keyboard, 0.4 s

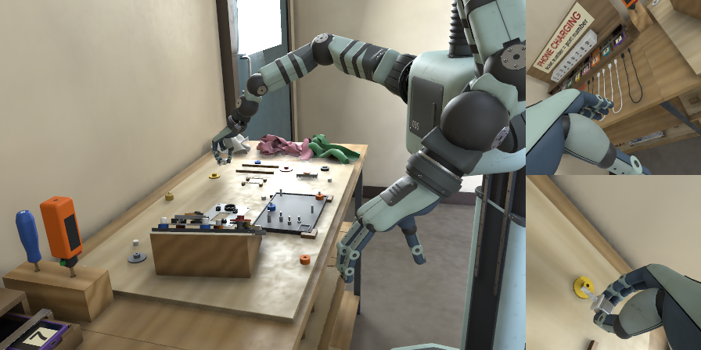R -152 462 1409, 3 100 -2, -91 3 41, 16, tips 12 24 104, 20 52 105, 5 53 105, -8 36 47. L 133 313 505, 1 100 1, 99 -1 12, 81, tips 13 10 103, 18 -89 104, 3 -89 105, -11 -90 102. Base. Camera 527, -2 35 94, 100 6 0

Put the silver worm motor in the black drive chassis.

R> d20 r5 s38 q16 x15
